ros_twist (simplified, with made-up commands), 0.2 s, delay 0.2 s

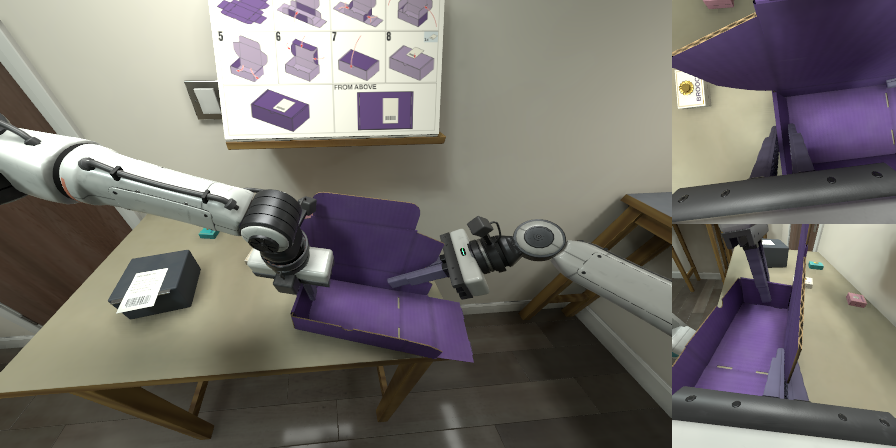R 471 -71 40, 2 79 -61, 100 -3 0, 2. L 414 117 34, 25 -2 -97, -3 -100 1, 16. Base. Camera 154 13 458, 75 12 -65, 15 -99 0

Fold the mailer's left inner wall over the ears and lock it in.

right_twist: {linear: {x: 0.000, y: 0.000, z: 0.000}, angular: {x: 0.00, y: 0.00, z: 0.00}}
right_gripper: {position: 0.000}
left_twist: {linear: {x: 0.002, y: 0.000, z: 0.000}, angular: {x: 0.00, y: 0.00, z: 0.00}}
left_gripper: {position: 0.000}
cmd_vel: {linear: {x: 0.000, y: 0.000}, angular: {z: 0.00}}
